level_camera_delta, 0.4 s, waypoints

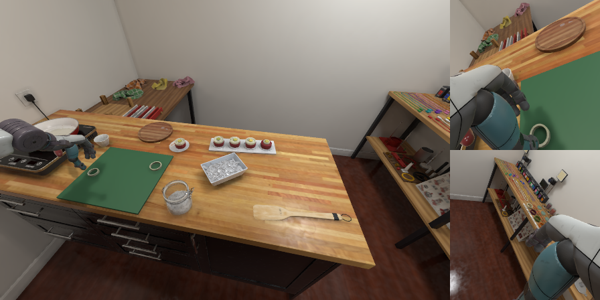R 644 217 147, 0 100 0, 85 0 53, 119, tips 21 -14 152, 30 130 154, 6 130 155. L -609 537 544, 0 100 0, 10 0 -99, 47, tips 22 -24 153, 30 -91 154, 6 -91 154. Base. Head 12 41. Camera 1525, 0 66 75, 100 0 0

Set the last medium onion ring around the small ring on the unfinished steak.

R500500501501499500500t500500500 L493519499500500500501t500500500i500499501m500500500 B500500500
